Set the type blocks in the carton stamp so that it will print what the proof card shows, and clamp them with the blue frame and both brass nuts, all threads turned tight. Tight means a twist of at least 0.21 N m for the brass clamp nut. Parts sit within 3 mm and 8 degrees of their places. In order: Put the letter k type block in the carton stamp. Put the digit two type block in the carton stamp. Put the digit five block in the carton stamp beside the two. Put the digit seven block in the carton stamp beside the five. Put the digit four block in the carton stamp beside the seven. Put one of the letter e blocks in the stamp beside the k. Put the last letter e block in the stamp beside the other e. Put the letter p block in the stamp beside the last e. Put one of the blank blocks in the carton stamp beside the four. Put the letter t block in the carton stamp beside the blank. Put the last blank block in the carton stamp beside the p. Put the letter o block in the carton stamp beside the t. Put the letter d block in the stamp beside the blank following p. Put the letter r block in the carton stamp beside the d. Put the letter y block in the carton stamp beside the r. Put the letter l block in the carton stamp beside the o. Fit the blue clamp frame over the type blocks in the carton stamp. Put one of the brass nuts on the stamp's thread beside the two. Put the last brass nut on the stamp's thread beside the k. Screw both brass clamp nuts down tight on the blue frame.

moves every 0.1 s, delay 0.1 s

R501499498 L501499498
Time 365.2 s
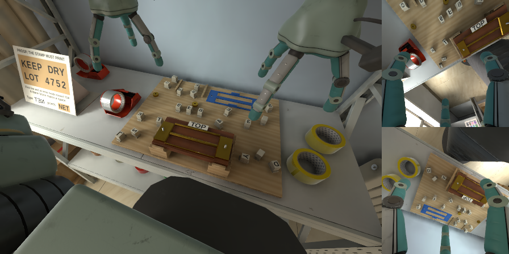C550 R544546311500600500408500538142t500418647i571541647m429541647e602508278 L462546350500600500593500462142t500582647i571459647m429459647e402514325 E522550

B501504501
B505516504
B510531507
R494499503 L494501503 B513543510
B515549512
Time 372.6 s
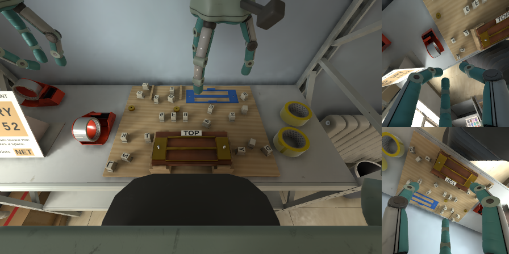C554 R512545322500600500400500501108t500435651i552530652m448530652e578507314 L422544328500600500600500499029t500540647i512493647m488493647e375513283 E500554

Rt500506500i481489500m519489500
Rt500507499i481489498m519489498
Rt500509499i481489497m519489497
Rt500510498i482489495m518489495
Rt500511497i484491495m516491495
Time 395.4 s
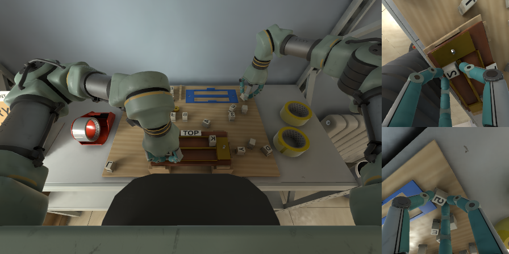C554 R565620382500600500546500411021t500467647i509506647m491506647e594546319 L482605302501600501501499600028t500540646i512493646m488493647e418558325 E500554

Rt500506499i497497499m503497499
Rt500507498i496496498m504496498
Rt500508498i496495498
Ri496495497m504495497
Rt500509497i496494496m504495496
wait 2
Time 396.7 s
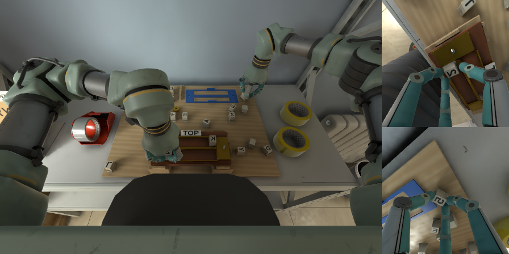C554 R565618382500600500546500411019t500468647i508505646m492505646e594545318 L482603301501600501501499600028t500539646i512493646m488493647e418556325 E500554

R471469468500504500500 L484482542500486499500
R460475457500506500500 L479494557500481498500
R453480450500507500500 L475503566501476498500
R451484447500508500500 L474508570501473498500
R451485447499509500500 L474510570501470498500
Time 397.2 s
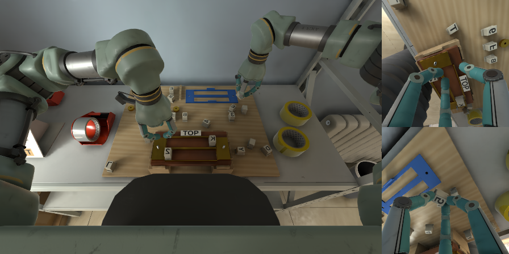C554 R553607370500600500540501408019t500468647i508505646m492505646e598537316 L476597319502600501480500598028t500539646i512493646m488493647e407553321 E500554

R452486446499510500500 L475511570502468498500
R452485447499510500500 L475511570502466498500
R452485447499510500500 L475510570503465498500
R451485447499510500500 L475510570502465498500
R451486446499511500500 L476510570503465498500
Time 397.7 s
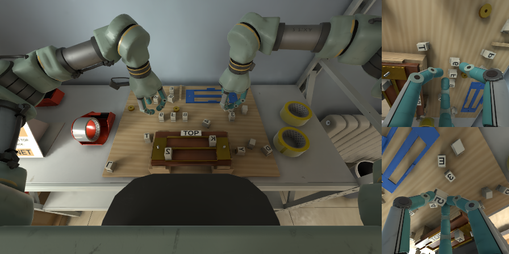C554 R533602348500600500527500404019t500468647i508505646m492505646e595534317 L467601349504600503439500579028t500539646i512493646m488493647e401555318 E500554

R451486446500511500500 L477510569503466499500
R452486446500511500500 L477510569503467499500
R452486447500510501500 L477510569503470499500
R452486447499509501500 L477510569503472499500
R453487448499508501500 L480511563503477500500
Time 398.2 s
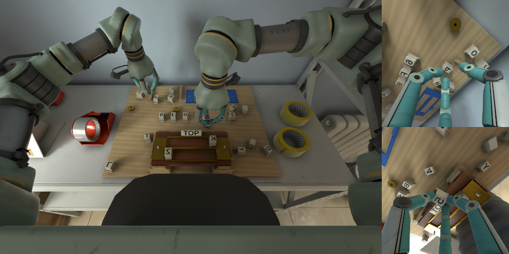C554 R512596326500600501512501401019t500468647i508505646m492505646e581532322 L457606379504600508409501542028t500539646i512493646m488493647e408557321 E500554

R455487450499508500500 L483511555503481500500
R458491453500507500500 L487512542503487500500
R462497457500506500500 L491512530502492501500
R471506466 L496509517
R481513477
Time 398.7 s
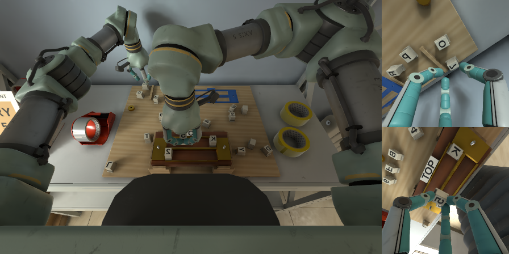C554 R493592307500600500501500400019t500468647i508505646m492505646e560531326 L449612401503599511401501517028t500539646i512493646m488493647e426556327 E500554

R491512488
R497507494 L503499498501500500500
hold
hold
hold
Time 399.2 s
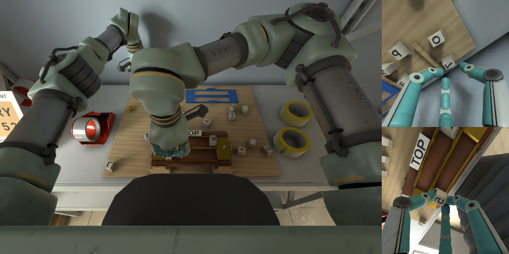C554 R488596301500600500500500400019t500468647i508505646m492505646e552534327 L449613404502599511401500516028t500539646i512493646m488493647e431556328 E500554

hold
R501499499
L502498496
R502500500 L502498495
hold
L501498496
hold
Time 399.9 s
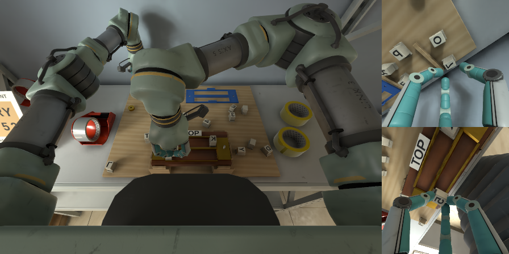C554 R488596301500600500500500400019t500468647i508505646m492505646e552534327 L449613403502599512401500516028t500539646i512493646m488493647e430556328 E500554

hold
R502505499501501501500 L502505497
R503511500 L503512497
R502517500 L502519496
R501517500 L501520497
R500514499 L500514497
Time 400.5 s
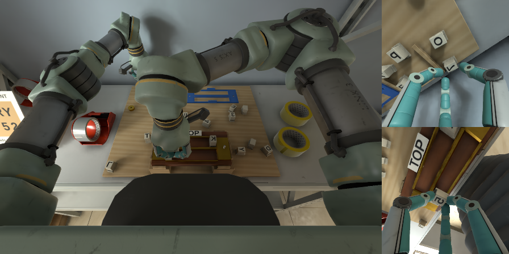C554 R488600302499600501499501400019t500468647i508505646m492505646e553537327 L450616403502599512401500516028t500539646i512493646m488493647e430558328 E500554

R500510498
R500507498 L501500497
R500504499
R500502499
hold
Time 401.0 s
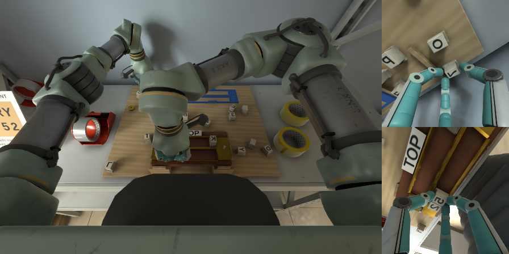C554 R488604302499600501499501400019t500468647i508505646m492505646e553540328 L449620403502599512401500516028t500539646i512493646m488493647e430561327 E500554

hold
hold
Rt500493500i504502500m496502500
Rt500488500i507504500m493504500
Rt500485499i508504499m492504499
Rt500492500i505503500
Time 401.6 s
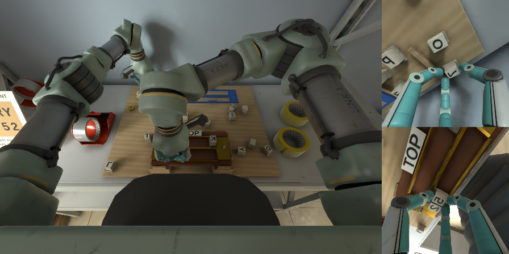C554 R488605302499600501499501400025t500463647i511506646m490506646e552540328 L449621403502599512401500516028t500539646i512493646m488493647e430561327 E500554

Rt500501500i500500501m500500501
Rt500506500i497498501m503498501
Rm504498501
Rt500503500
hold
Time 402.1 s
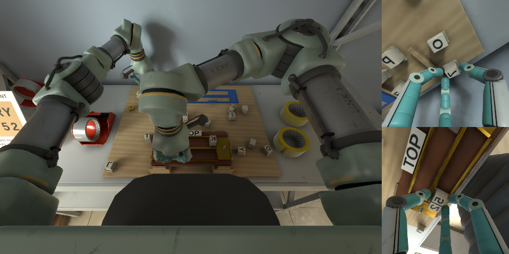C554 R488605302499600501499501400031t500459646i513508647m487508646e552540328 L449621403502599512401500516028t500539646i512493646m488493647e430561327 E500554

hold
hold
Lt500493500i497502500m504502500
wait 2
Lt500496500
Lt500494500i498501500
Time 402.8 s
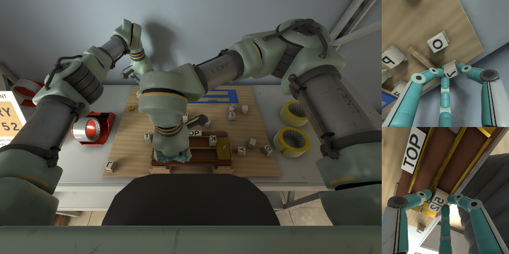C554 R488605302499600501499501400029t500461646i512507646m488507646e552540328 L449621403502599512401500516021t500533647i509494647m491494647e430561327 E500554

Lt500492499i497502499m502502499
Lt500491499i496503499m502504499
Lt500492498i496504498m503505498
Lt500492497i496506497m503506497
Lt500493496i496507496m504507496
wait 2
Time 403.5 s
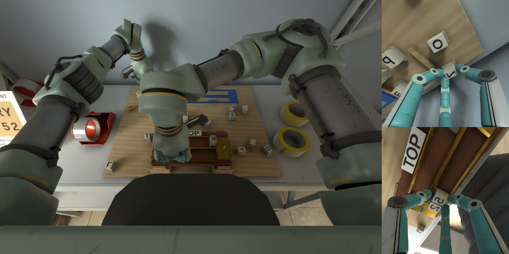C554 R488605302499600501499501400029t500461646i512507646m488507646e552540328 L449621403502599512401500516018t500532647i508494647m491495647e431561327 E500554

hold
hold
R501491499 L500489497
R502482499 L501480496500502500500
R505470501 L506470488500511500500
R511466505e516480497 L511467477500523500500
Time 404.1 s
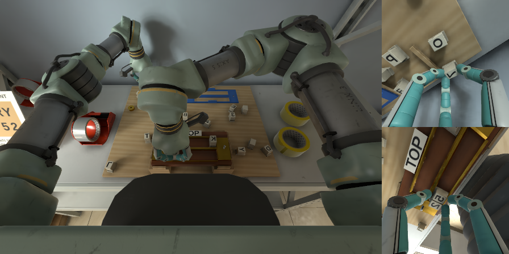C554 R488602302499600501499501400029t500461646i512507646m488507646e553539327 L450617403502599511401500517018t500533646i508495646m491496646e430560327 E500554

R528473514e537486497 L515471465500536500500e464496491
R544484525 L518478458500544500500
R557494532 L520485457500548500500
R563498535 L521489458500550500500
R564499535 L520491461499551500500
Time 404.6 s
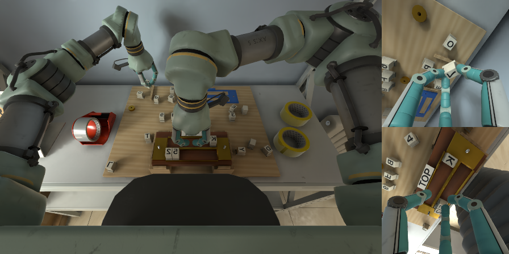C554 R503594310499600501499501400029t500461646i512507646m488507646e569533326 L456608389508599510424499566018t500533646i508495646m491496646e416557324 E500554

R563499535 L518491463499551500500
R562499535500500499500 L516491465499550500500
R560499534 L515492466500550500500
R556499532 L514493467500550500500
R550499528500500499500 L515493468500550500500
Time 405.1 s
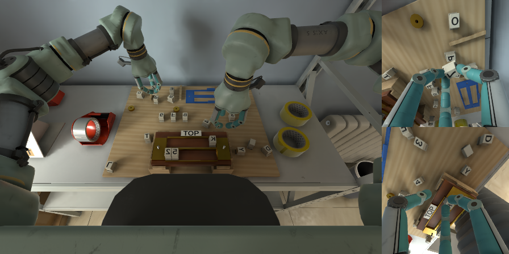C554 R528594325499600500499500400029t500461646i512507646m488507646e596532316 L463605374511599502488499599018t500533646i508495646m491496646e408554322 E500554

R540499523 L515493469499550500500
R529498517 L515492470499550500500
R517498509 L514492470499550500500e505489502
L514492470500550500500e505491502
R502499500 L514493470500550500500
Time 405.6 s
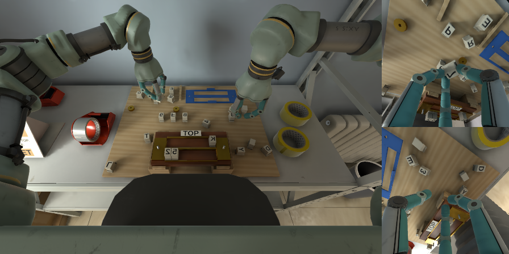C554 R542594333500600500499500400029t500461646i512507646m488507646e608532308 L468602362509599494556500583018t500533646i508495646m491496646e407549321 E500554

L514493470500551500500
L514493470499551500500
L514493469499550500500
L514493469499550500500
L515493469500550500500
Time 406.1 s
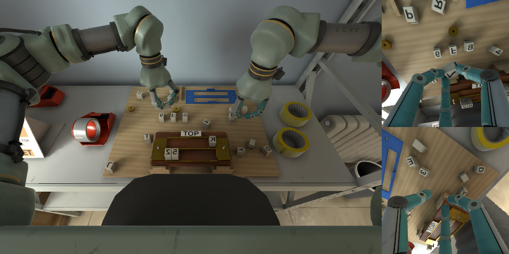C554 R543595334500600500499500400029t500461646i512507646m488507646e608532308 L474600349503599489597500524018t500533646i508495646m491496646e410544322 E500554

L515493468500550500500
L515492467500550500500
L515492467500550500500
L516492466499550500500
L517492464499550500500e517487503
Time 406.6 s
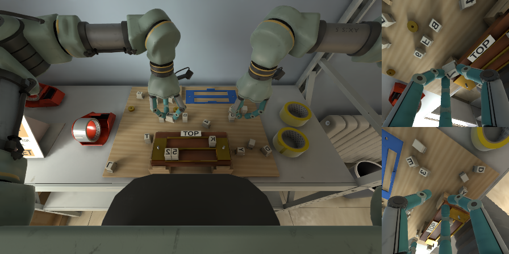C554 R543594334500600500499500400029t500461646i512507646m488507646e608532308 L480598336494599490588501453018t500533646i508495646m491496646e415536323 E500554

L517492462499550500500e519487503
L518492460500550500500e521488503
L519491458500549500500
L520493456500546500500
L519496457499541500500
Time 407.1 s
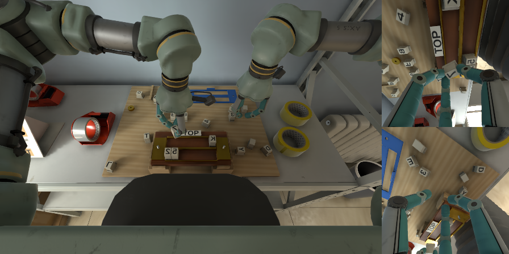C554 R543594334500600500499500400029t500461646i512507646m488507646e608532308 L488594321489599496535500406018t500533646i508495646m491496646e424529325 E500554

L516503464499531500500
L511508473499520500500
L506509484500510499500
L502505493500504499500
hold
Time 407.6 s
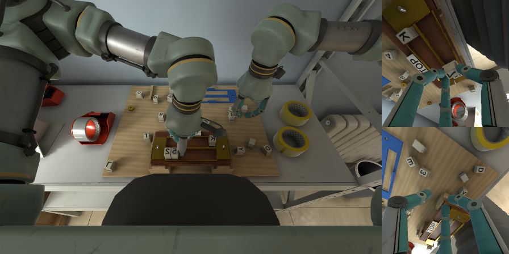C554 R543594334500600500499500400029t500461646i512507646m488507646e608532308 L493596309488599500499500400018t500533646i508495646m491496646e433528326 E500554

hold
hold
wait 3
R498498499 L497499500
R497498498
L497499500
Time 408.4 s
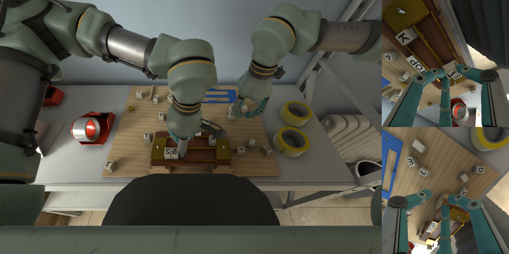C554 R543594334500600500499500400029t500461646i512507646m488507646e608532308 L493596309488599500499500400018t500533646i508495646m491496646e433528326 E500554

hold
R499499499
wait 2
L500506499501501500500
L501513498501502500500
L500518497
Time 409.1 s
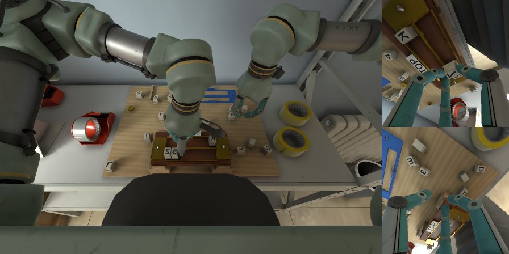C554 R542594334500600500499500400029t500461646i512507646m488507646e607532308 L493597309488599500499500400018t500533646i508495646m491496646e433528326 E500554

L499518498
L499515499
L499511499
L498507499
L498504498
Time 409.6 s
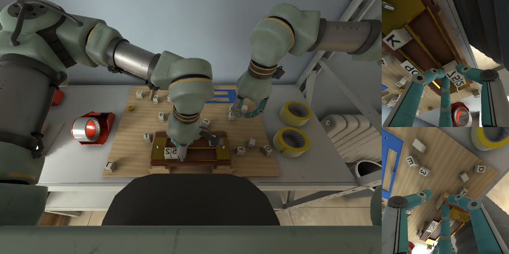C554 R542594334500600500499500400029t500461646i512507646m488507646e607532308 L493604309488599501497501400018t500533646i508495646m491496646e434533327 E500554

hold
hold
hold
Lt500509500i506497500m494497500
Lt500514499i508496499m492496499
Lt500518499i508495499m492495499
